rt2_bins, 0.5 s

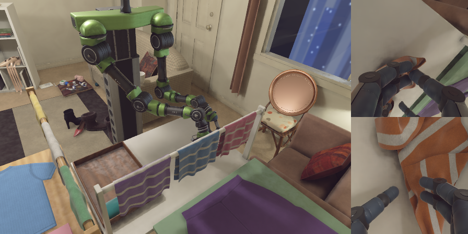R 665 119 60, 0 0 -100, -100 3 0, 29, tips 0 -24 145, 12 22 147, -12 22 147. L 613 270 78, 54 -13 -83, 80 38 46, 0, tips 0 7 145, 12 -4 147, -12 -3 147. Base. Camera 1304 -609 1004, -63 50 -59, 60 80 5

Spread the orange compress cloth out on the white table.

0 120 130 109 129 128 144 194 128 128 128 128 128 128 128 128 128 128 128 128 128 128 128 255 128 128 128 128 128 128 128 128 128 128 128 128
